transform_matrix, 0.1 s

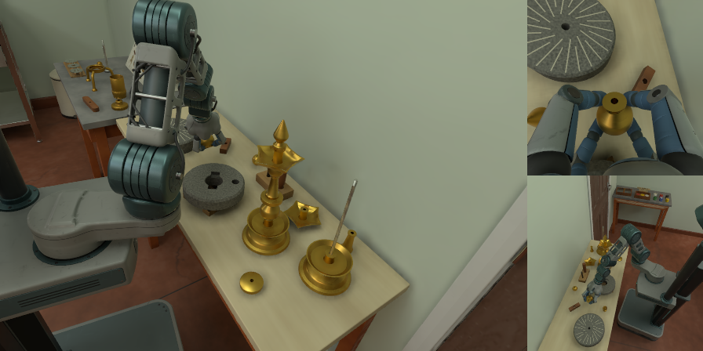R 455 365 95, 21 49 -85, 74 -65 -18, 41, tips 0 -28 157, 27 0 157, 0 32 158, -33 0 158. Base. Camera 178 -577 698, 38 70 -61, 90 -41 10
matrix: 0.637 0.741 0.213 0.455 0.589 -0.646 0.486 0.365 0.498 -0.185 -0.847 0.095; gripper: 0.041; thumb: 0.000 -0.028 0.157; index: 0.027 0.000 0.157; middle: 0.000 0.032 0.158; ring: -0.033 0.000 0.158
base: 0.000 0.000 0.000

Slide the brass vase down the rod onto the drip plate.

matrix: 0.668 0.685 0.291 0.455 0.460 -0.687 0.562 0.365 0.585 -0.242 -0.774 0.103; gripper: 0.026; thumb: 0.000 -0.005 0.145; index: -0.004 0.000 0.139; middle: -0.001 -0.005 0.138; ring: 0.003 0.000 0.139
